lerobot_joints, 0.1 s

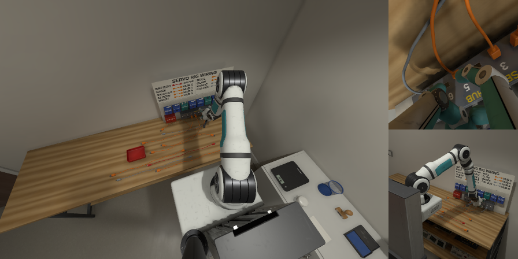R joints 20 58 102 -31 -23 15, 691 -171 74, 65 -2 -76, 76 -2 65, 38, tips 0 28 100, 17 -6 147, 16 22 108, -15 20 107, -17 -6 147. Torso joints 875. Camera 11 162 950, 53 -18 -83, -33 -95 0
{"j1.pos": 19.6, "j2.pos": 58.5, "j3.pos": 102.0, "j4.pos": -30.9, "j5.pos": -23.0, "j6.pos": 14.9, "grip.pos": 24, "thumb_x.pos": 0.0, "thumb_y.pos": 28.3, "thumb_z.pos": 99.6, "index_x.pos": 17.4, "index_y.pos": -5.8, "index_z.pos": 146.7, "middle_x.pos": 16.1, "middle_y.pos": 21.6, "middle_z.pos": 107.9, "ring_x.pos": -15.3, "ring_y.pos": 20.4, "ring_z.pos": 107.2, "little_x.pos": -17.0, "little_y.pos": -6.0, "little_z.pos": 146.9, "t1.pos": 874.8}

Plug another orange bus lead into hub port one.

{"j1.pos": 17.9, "j2.pos": 54.1, "j3.pos": 108.5, "j4.pos": -14.1, "j5.pos": -23.8, "j6.pos": 6.2, "grip.pos": 24, "thumb_x.pos": 0.0, "thumb_y.pos": 28.2, "thumb_z.pos": 99.7, "index_x.pos": 17.0, "index_y.pos": -6.2, "index_z.pos": 146.8, "middle_x.pos": 16.1, "middle_y.pos": 21.7, "middle_z.pos": 107.9, "ring_x.pos": -15.4, "ring_y.pos": 20.6, "ring_z.pos": 107.4, "little_x.pos": -17.1, "little_y.pos": -5.9, "little_z.pos": 146.9, "t1.pos": 874.8}
